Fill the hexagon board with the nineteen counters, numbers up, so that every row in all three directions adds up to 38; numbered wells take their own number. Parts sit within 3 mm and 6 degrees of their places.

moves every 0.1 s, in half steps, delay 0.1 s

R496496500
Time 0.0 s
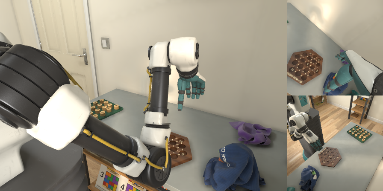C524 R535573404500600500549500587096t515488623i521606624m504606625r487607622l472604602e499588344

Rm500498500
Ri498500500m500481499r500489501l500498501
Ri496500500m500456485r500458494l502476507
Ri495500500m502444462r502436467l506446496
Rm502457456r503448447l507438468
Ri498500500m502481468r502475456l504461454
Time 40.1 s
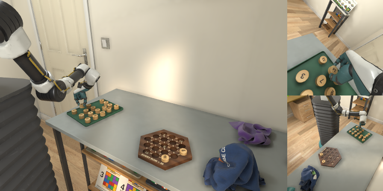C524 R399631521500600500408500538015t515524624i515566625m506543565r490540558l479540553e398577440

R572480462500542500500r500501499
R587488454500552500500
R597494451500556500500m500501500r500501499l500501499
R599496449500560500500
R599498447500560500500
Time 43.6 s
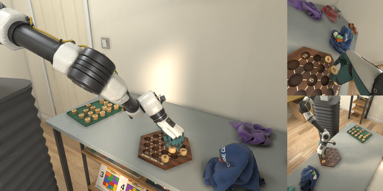C524 R529629411500600501589501455016t515525624i515566626m506545563r490543556l478541551e463534369

R503502494498504500500
R500506496
R498512500500502500500
R498512500
R498510500
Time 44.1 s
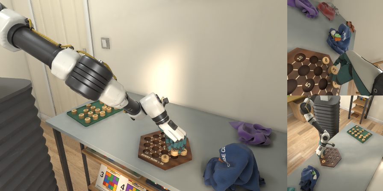C524 R530632409500600500587500451016t515525624i515566626m506545563r490543556l478541551e460541370

R498504500
R498500502
hold
hold
hold
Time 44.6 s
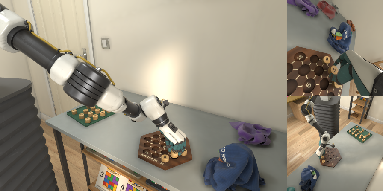C524 R530634409500600500587500451016t515525624i515566626m506545563r490543556l478541551e459543370

hold
hold
R498494502
R498494504
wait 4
R498500502
R498504502
R498506502
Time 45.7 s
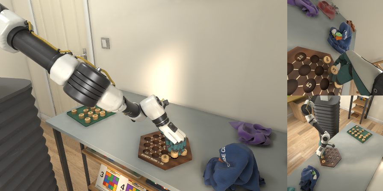C524 R530634409500600500587500451016t515525624i515566626m506545563r490543556l478541551e459544370

R498506502
R496506502
R498504502
R498502500
hold
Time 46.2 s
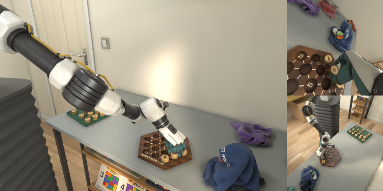C524 R530636409500600500587500451016t515525624i515566626m506545563r490543556l478541551e457548371

hold
hold
R498494502500498500500t500510498i501490497
R498494502500496500500t500503499i500497499
Rt500499500i500501500
R498490500t500497500i500503500
